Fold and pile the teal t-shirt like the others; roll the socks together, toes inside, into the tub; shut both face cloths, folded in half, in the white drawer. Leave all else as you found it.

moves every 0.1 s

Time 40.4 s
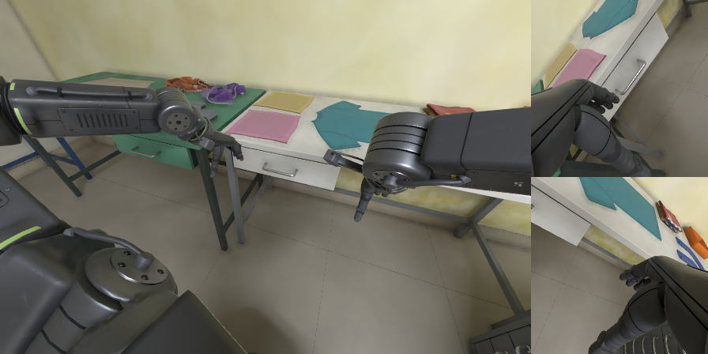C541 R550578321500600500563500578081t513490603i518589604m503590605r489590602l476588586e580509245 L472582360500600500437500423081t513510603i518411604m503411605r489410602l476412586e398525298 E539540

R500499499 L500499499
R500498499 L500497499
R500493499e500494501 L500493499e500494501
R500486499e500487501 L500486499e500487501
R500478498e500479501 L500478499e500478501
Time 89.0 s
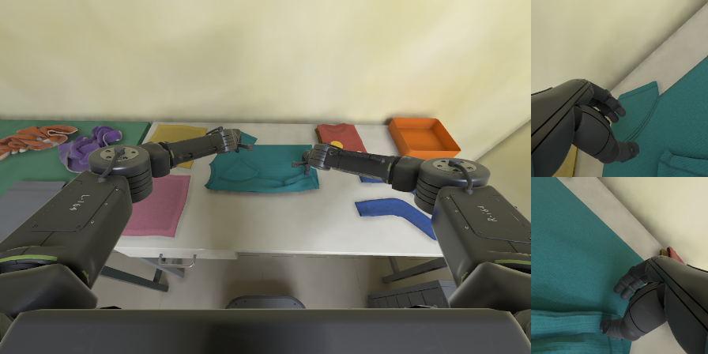C556 R538659373500600499503501600036t513515604i517564605m503563605r489563602l477565592e583581299 L470649395501598521497521402036t513485604i518437605m504437605r490436602l476434592e429579306 E500554

R504499513
R504499513e489498506
R504499513e489498506
R504498513e489498505
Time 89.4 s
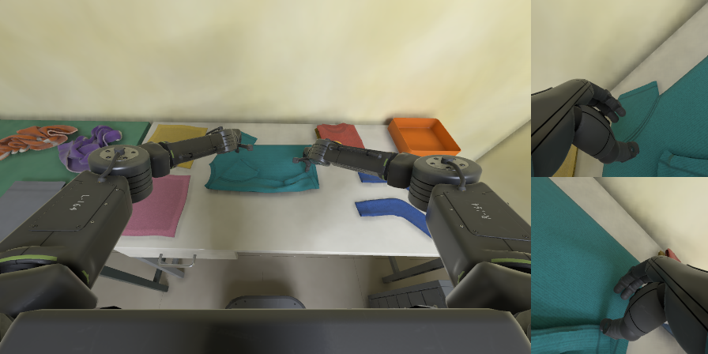C556 R539659378500600499503501600036t513515604i517564605m503563605r489563602l477565592e580580301 L470649395501598521497521402036t513485604i518437605m504437605r490436602l476434592e429579306 E500554

R503494510e492497505
R503490507
R502486505
R501485504
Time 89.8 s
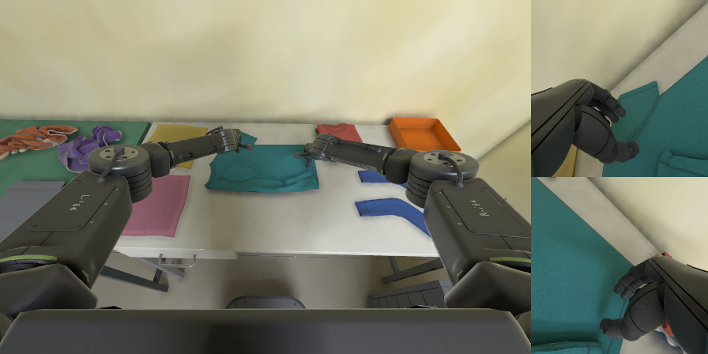C556 R541657381500600499503501600036t513515604i517564605m503563605r489563602l477565592e579579302 L470649395501598521497521402036t513485604i518437605m504437605r490436602l476434592e429579306 E500554

R501484504
R501485504
R501484504
R501484504
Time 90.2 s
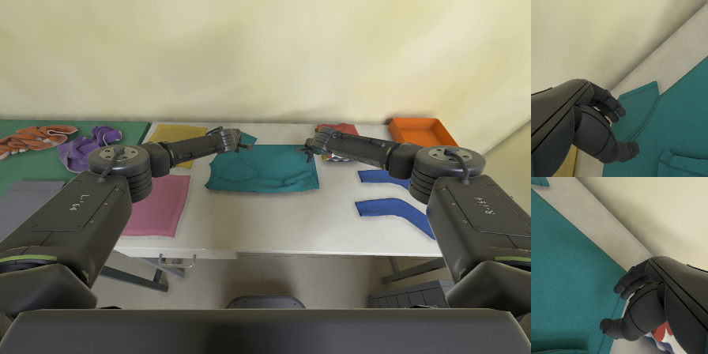C556 R541652383500600500503500600036t513515604i517564605m503563605r489563602l477565592e580576303 L470649395501598521497521402036t513485604i518437605m504437605r490436602l476434592e429579306 E500554

R501484503
R500486503
R500489502
hold
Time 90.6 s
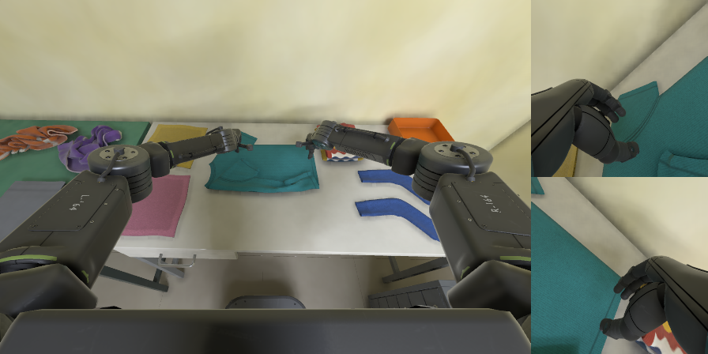C556 R541648384500600500503500600036t513515604i517564605m503563605r489563602l477565592e581574303 L470649395501598521497521402036t513485604i518437605m504437605r490436602l476434592e429579306 E500554

hold
hold
hold
B503500500
B512500498
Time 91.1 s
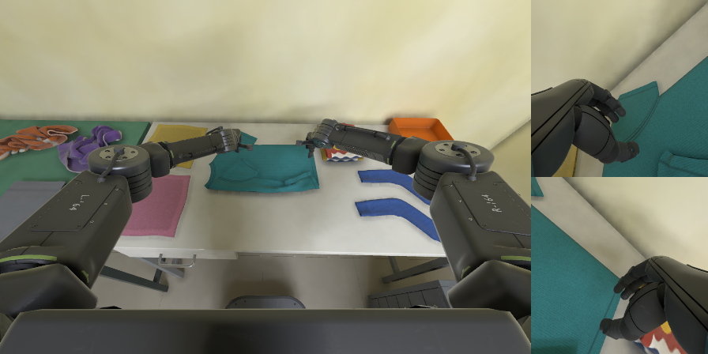C556 R541647385500600500503500600036t513515604i517564605m503563605r489563602l477565592e581574303 L470649395501598521497521402036t513485604i518437605m504437605r490436602l476434592e429579307 E500554

B524500496
B535500495
B542500494
B543499494
